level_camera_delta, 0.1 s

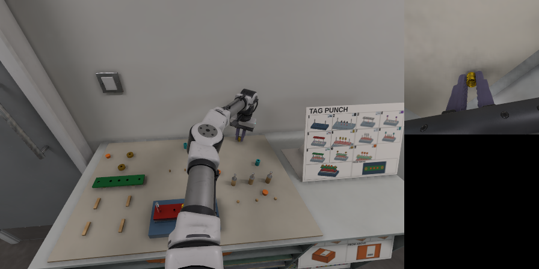R 192 549 652, -1 100 -1, -90 -1 43, 15. Base. Head -5 39. Camera 1461, 0 63 78, 100 0 0

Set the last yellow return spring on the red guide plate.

R489485485500505500485 B500500500
